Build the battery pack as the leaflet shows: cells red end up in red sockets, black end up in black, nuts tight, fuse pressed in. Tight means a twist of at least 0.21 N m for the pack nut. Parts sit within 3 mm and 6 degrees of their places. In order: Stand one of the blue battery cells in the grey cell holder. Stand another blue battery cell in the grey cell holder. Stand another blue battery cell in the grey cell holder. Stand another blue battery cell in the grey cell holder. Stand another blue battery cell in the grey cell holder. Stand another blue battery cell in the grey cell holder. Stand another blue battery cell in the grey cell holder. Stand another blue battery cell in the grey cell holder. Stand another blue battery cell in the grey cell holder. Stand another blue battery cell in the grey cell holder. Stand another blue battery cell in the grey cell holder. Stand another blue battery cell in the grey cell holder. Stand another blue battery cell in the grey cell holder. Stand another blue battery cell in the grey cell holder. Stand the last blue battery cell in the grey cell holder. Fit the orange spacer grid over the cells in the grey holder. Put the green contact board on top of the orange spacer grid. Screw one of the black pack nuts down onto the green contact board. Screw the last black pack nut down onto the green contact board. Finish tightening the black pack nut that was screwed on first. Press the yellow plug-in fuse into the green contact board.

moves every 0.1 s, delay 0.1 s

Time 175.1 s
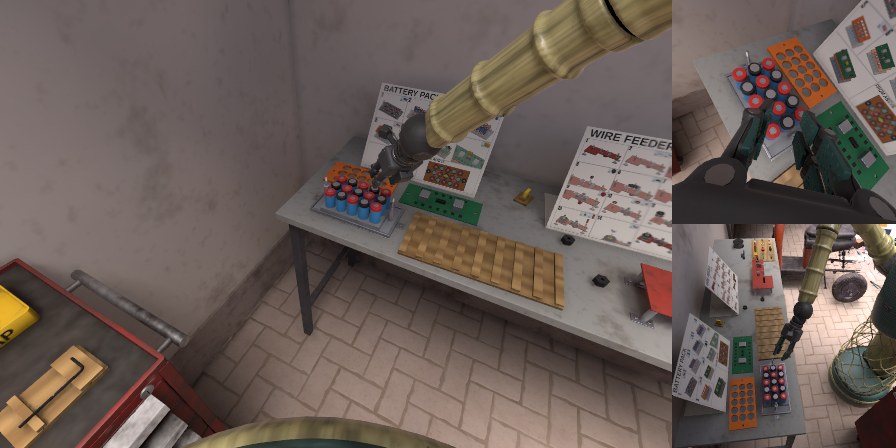C543 R530614423483580558596500529037e583485315

R501502499492500498500
R501501499492500498500
R499500499490500497500
R499501499483500495500
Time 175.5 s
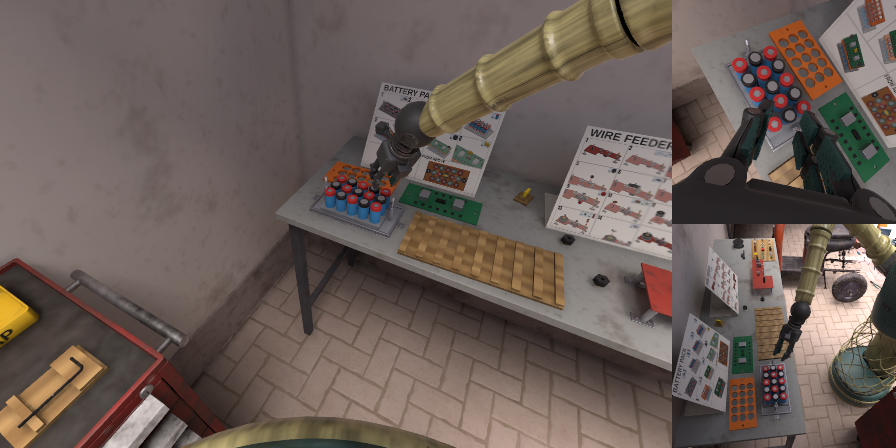C543 R530615423486587548596500528037e592491317

R501502499476500493500
R501502498474500493500
R499501498476500493500
R498499498482500494500
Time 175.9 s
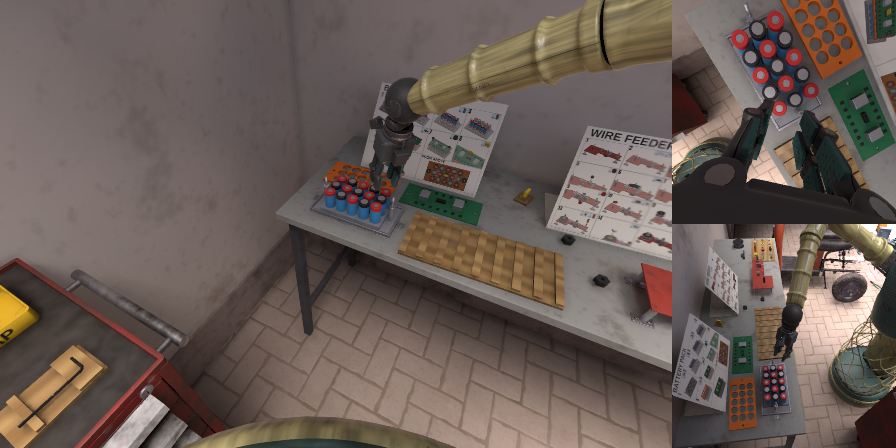C543 R530615422494598519596500529037e597504325

R499500499489501496500
R500501500495501498500
R501500500
hold
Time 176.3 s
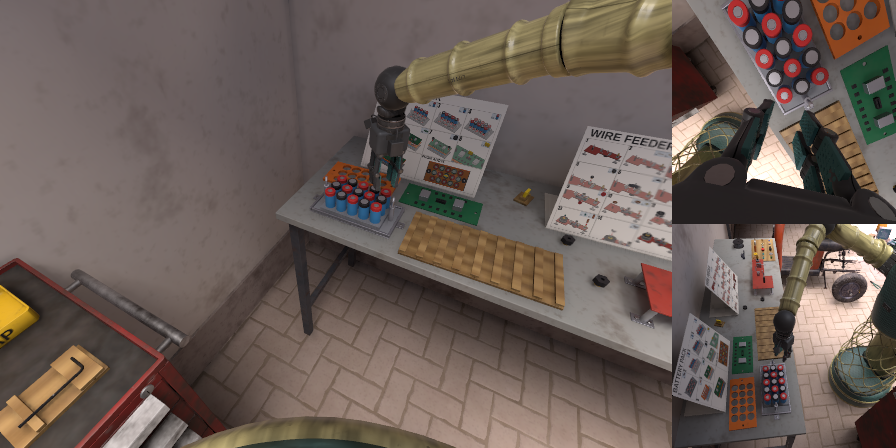C543 R530615421500600500596500528037e592510330

hold
B500500499
B500500490
B500500473
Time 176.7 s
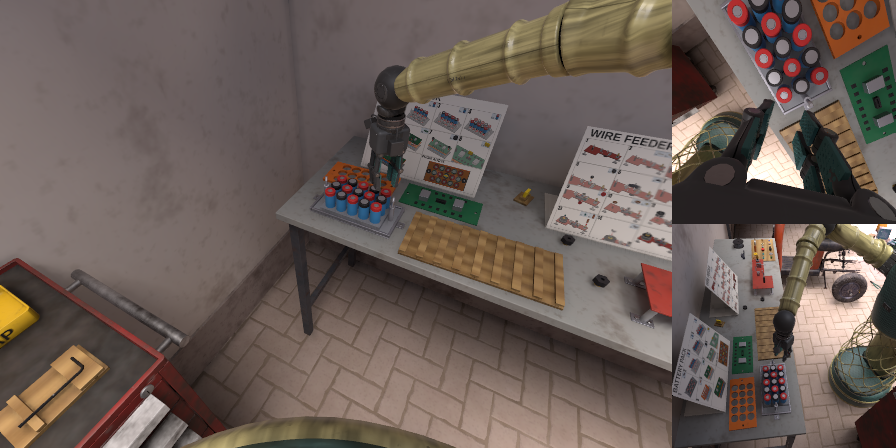C543 R530615421500600500596500528037e593510330

R502499499 B500500456
B500500445
R502500499 B500500439
B500500441
